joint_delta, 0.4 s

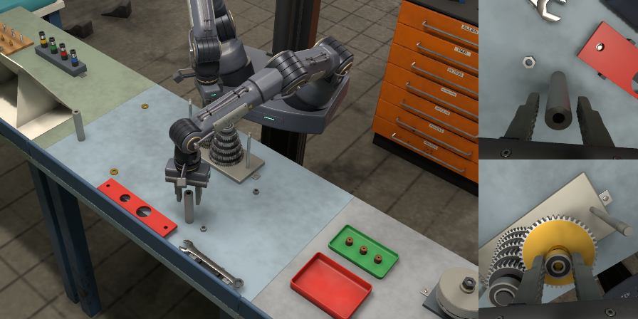R joints -39 25 -13 120 -17 46 84, 343 -80 145, -1 0 -100, -69 -72 0, 28. L joints -13 71 13 43 -32 76 -135, 639 25 92, 0 0 -100, 27 -96 0, 41. Torso joints 576. Base. Camera 1572 600 1246, -67 -31 -68, -44 90 3

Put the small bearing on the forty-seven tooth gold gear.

R509527496507496465501473 L502508499494499497498500 T499 B500500500
